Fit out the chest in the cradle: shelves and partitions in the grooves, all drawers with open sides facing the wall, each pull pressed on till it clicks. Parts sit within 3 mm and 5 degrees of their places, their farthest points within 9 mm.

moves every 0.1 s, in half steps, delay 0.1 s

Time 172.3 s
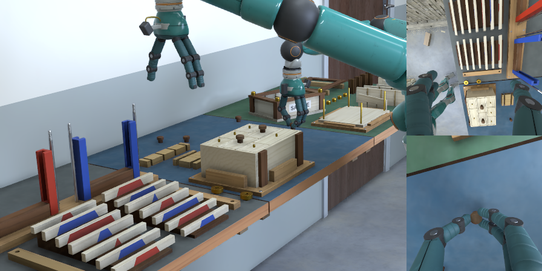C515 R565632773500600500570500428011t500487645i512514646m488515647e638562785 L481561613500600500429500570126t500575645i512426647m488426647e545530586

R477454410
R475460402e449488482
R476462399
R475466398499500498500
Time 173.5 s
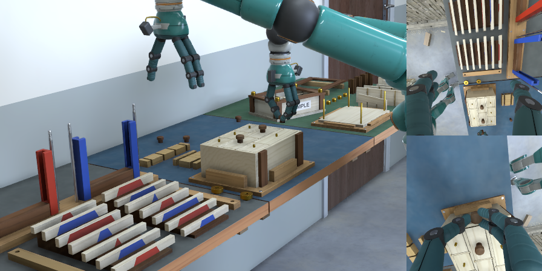C515 R550611709501600499569498428011t500487645i512514646m488515647e603558764 L481561613500600500429500570126t500575645i512426647m488426647e545530586

R475484398
R477488410
R482494428
R488502452
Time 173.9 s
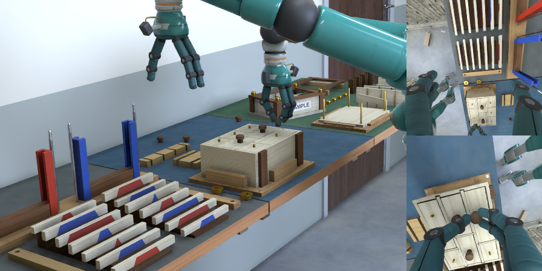C515 R545608689502600498569497428011t500487645i512514646m488515647e591556750 L481561613500600500429500570126t500575645i512426647m488426647e545530586

R495506473
R497506490
R499502498
hold
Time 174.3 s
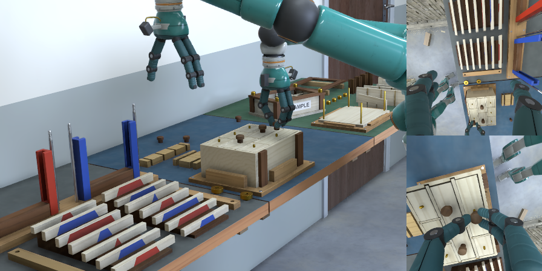C515 R543608684501600498569497428011t500487645i512514646m488515647e588556744 L481561613500600500429500570126t500575645i512426647m488426647e545530586

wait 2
R498502501499500498500t500516493i500486494
R499508503498500496500
R499510503496500497500
R499510503
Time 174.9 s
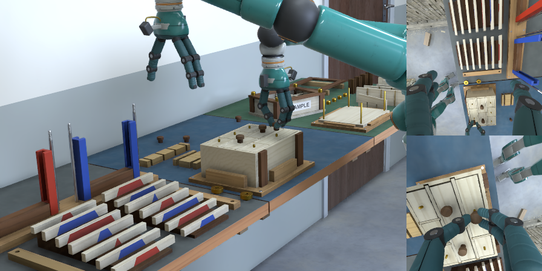C515 R543609684503600497569496428011t500486645i512514646m488515647e588557744 L481561613500600500429499570126t500575645i512426647m488426647e545530586

R499508503499500498500
R500510500
R500510500
R500510500
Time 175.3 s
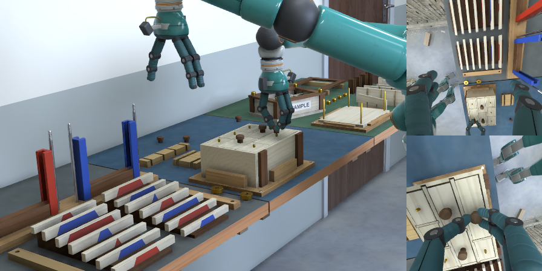C515 R543611684504600496569494428011t500486645i512514646m488515647e588558744 L481561613500600500429500570126t500575645i512426647m488426647e545530586

R500506500
hold
hold
R500504500t500519491i500484493m500482492
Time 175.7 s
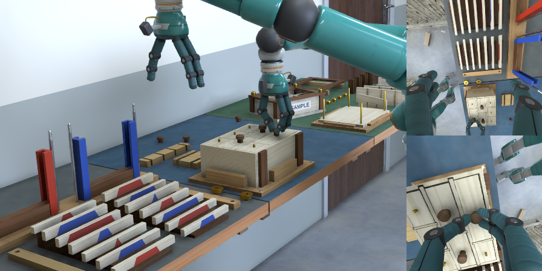C515 R543612684504600496569494428011t500486645i512514646m488515647e588559744 L481561613500600500429500570126t500575645i512426647m488426647e545530586

R500508500t500527485i500478489m500476488
R500510500t500528484i500477489m500475488
R500512500
R500516500
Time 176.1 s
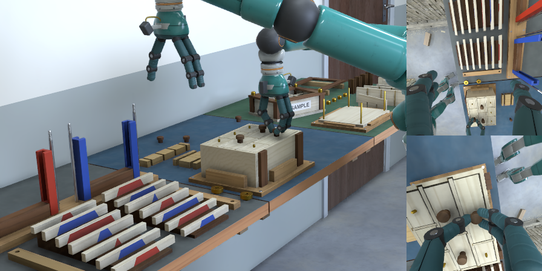C515 R543613684504600496569495428009t500487644i512513646m488514646e588560745 L481561613500600500429499570126t500575645i512426647m488426647e545530586

R500516500
R500516500
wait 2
R500508500t500514494i500488496m500487495
R500502500t500501500i500499500m500499500
R500500500t500499500i500501500m500501500
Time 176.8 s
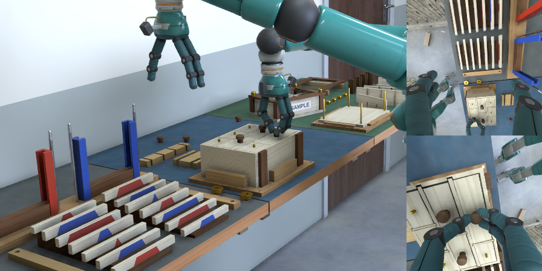C515 R543613684504600496569494428010t500487644i512514646m488515646e588560745 L481561613500600500429500570126t500575645i512426647m488426647e545530586

Rt500498500i500502500m500502500
Rt500497500i500503500m500503500
R500498500t500492500i500508500m500508500
R500484500t500485500i500516500m500515500
R500470500i500513500m500512500
